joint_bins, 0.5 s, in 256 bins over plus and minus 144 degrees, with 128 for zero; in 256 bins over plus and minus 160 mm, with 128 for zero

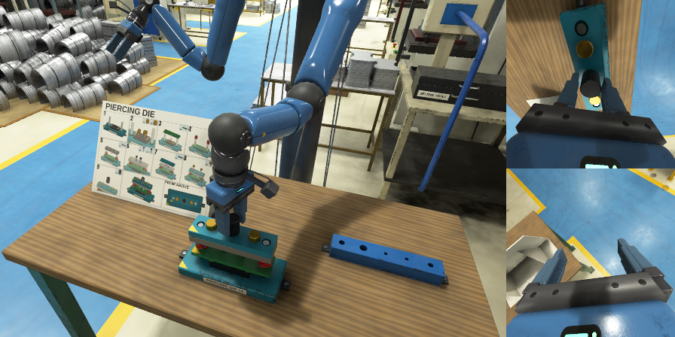R joints 59 9 132 32 -103 152, 403 -530 353, 70 -16 -70, -23 -97 0, 94. L joints 6 33 71 0 -105 -95, 620 273 169, -1 0 -100, 100 2 -1, 42. Torso joints 832. Base. Camera 960 608 650, -63 -52 -57, -65 76 3

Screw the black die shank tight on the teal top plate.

128 128 128 128 128 128 255 128 128 127 128 128 185 113 128 128 128 128
